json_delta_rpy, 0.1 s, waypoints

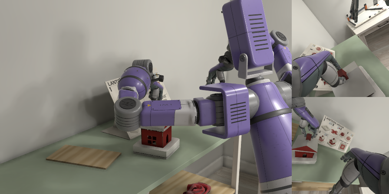R 355 -20 273, 0 0 -100, 100 0 0, 96, tips 15 -12 123, 21 106 124, 4 106 125, -13 107 122. L 479 205 201, 1 -1 -100, -58 82 -2, 9, tips 15 -31 124, 16 -65 125, 7 -45 63, -10 -43 56. Base. Camera -936 1061 725, 84 -47 -28, -50 -87 -1

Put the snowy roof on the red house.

{"right": {"position": {"x": 0.0, "y": 0.1, "z": 0.1}}, "left": {"position": {"x": -0.1, "y": 0.8, "z": -17.1}, "rotation": {"roll": 0.7, "pitch": 0.5, "yaw": -0.1}, "grip": 0.00, "thumb": {"thumb_x": 0.9, "thumb_y": -11.2, "thumb_z": -3.7}, "index": {"index_x": 0.8, "index_y": 11.0, "index_z": -3.1}, "ring": {"ring_x": 0.0, "ring_y": 0.0, "ring_z": -0.1}}, "base": {"forward": 0.0, "left": 0.4, "turn_left": 0.0}}
